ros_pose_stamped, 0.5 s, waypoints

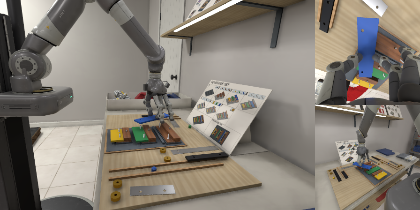R 570 38 102, 0 0 -100, 53 -85 0, 27, tips 0 -26 176, 30 95 176, 0 24 178, -30 95 176. Base. Camera 449 -776 341, 16 96 -23, 99 -16 4
pose: {position: {x: 0.5705, y: 0.0381, z: 0.1017}, orientation: {x: -0.961, y: -0.278, z: 0.000, w: 0.001}}
gripper: {position: 0.0272}
thumb: {thumb_x: 0.0000, thumb_y: -0.0263, thumb_z: 0.1758}
index: {index_x: 0.0303, index_y: 0.0953, index_z: 0.1759}
middle: {middle_x: 0.0000, middle_y: 0.0242, middle_z: 0.1783}
ring: {ring_x: -0.0303, ring_y: 0.0945, ring_z: 0.1765}
base: {forward: 0.0000, left: 0.0000, turn_left: 0.000}

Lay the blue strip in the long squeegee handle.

pose: {position: {x: 0.5789, y: 0.0103, z: 0.1025}, orientation: {x: -0.997, y: 0.079, z: -0.003, w: 0.000}}
gripper: {position: 0.0123}
thumb: {thumb_x: 0.0000, thumb_y: -0.0190, thumb_z: 0.1734}
index: {index_x: 0.0303, index_y: 0.0951, index_z: 0.1760}
middle: {middle_x: 0.0000, middle_y: 0.0114, middle_z: 0.1733}
ring: {ring_x: -0.0303, ring_y: 0.0941, ring_z: 0.1766}
